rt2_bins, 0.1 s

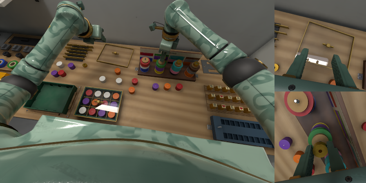R 550 -69 131, 0 0 -100, 97 -23 -1, 27. L 574 273 181, 57 -1 -82, 0 -100 1, 47. Base. Camera 121 9 569, 43 6 -90, 14 -99 0

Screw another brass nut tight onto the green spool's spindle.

0 128 128 124 128 128 128 215 128 128 128 128 128 128 146 128 128 128
